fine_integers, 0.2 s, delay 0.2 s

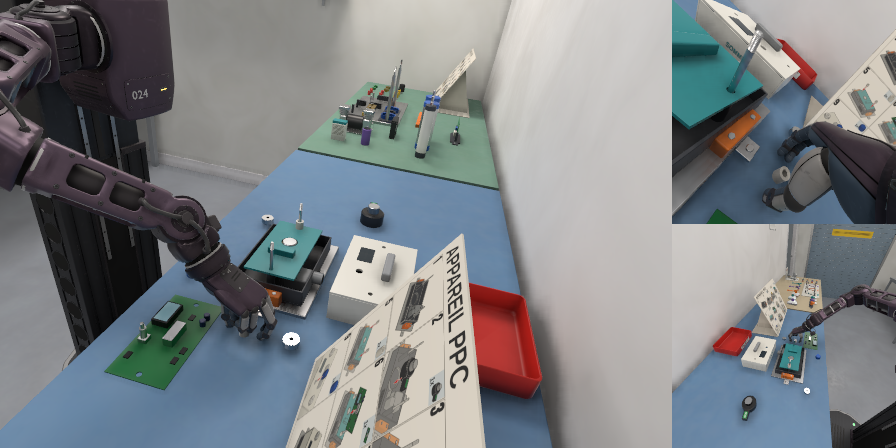R 534 -248 873, 0 0 -100, 98 18 0, 41, tips 12 12 104, 20 66 105, 5 67 105, -8 34 54, -18 33 49. Base. Camera 817 -650 1358, -31 81 -50, 90 42 11
53373,-24763,87286,-20147,-24076,16,4149,1232,1235,10450,1987,6626,10537,530,6661,10542,-837,3399,5364,-1791,3281,4934,0,0,0

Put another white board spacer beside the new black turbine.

53230,-24214,90338,-20150,-24076,14,4135,1239,1188,10437,1975,6655,10514,534,6638,10541,-836,3396,5554,-1741,3284,4910,-7,3,0
